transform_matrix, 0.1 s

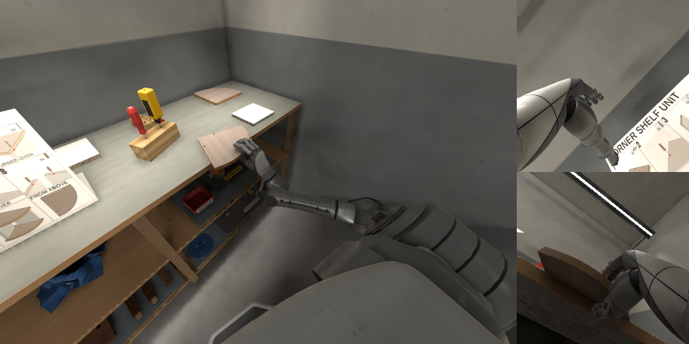R 660 -290 8, 94 34 0, 0 -1 100, 45, tips 14 20 134, 25 81 135, 7 81 135, -11 82 131. L 643 497 357, 69 32 -65, -68 -2 -73, 104, tips 9 10 133, 25 -112 135, 7 -113 135, -11 -113 131. Base. Head -33 45. Camera 123 -44 478, 59 -38 -71, -54 -84 0
right matrix: -0.337 -0.003 0.941 0.660 0.941 -0.006 0.337 -0.290 0.005 1.000 0.005 0.008; gripper: 0.045; thumb: 0.014 0.020 0.134; index: 0.025 0.081 0.135; middle: 0.007 0.081 0.135; ring: -0.011 0.082 0.131
left matrix: 0.252 -0.683 0.686 0.643 -0.946 -0.023 0.324 0.497 -0.206 -0.730 -0.651 0.357; gripper: 0.104; thumb: 0.009 0.010 0.133; index: 0.025 -0.112 0.135; middle: 0.007 -0.113 0.135; ring: -0.011 -0.113 0.131
base: 0.000 0.000 0.000
head: -0.572 0.793

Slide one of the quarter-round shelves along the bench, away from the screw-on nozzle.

right matrix: -0.335 0.000 0.942 0.669 0.942 -0.005 0.335 -0.287 0.005 1.000 0.002 0.008; index: 0.025 0.081 0.136; ring: -0.012 0.082 0.131
left matrix: 0.252 -0.682 0.686 0.643 -0.946 -0.023 0.324 0.497 -0.205 -0.731 -0.651 0.357
